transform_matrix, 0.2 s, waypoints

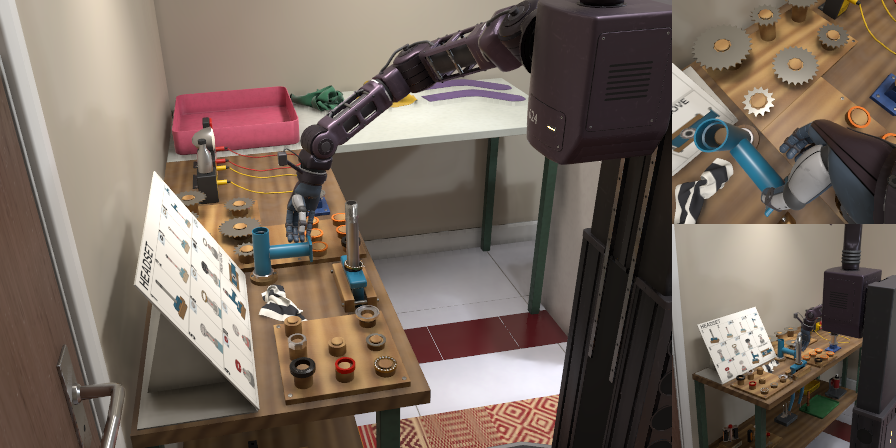R 483 -341 885, 16 68 -72, 26 -73 -63, 48, tips 13 9 104, 17 70 105, 3 70 105, -10 70 102, -24 72 92. Base. Camera 611 913 1557, -15 -88 -46, -98 19 -4
matrix: 0.953 0.255 0.164 0.483 0.079 -0.731 0.678 -0.341 0.293 -0.633 -0.717 0.885; gripper: 0.048; thumb: 0.013 0.009 0.104; index: 0.017 0.070 0.105; middle: 0.003 0.070 0.105; ring: -0.010 0.070 0.102; little: -0.024 0.072 0.092
base: 0.000 0.000 0.000

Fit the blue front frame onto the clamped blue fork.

matrix: 0.980 0.135 0.150 0.507 -0.008 -0.716 0.698 -0.340 0.201 -0.684 -0.701 0.884; index: 0.018 0.069 0.105; middle: 0.003 0.069 0.105
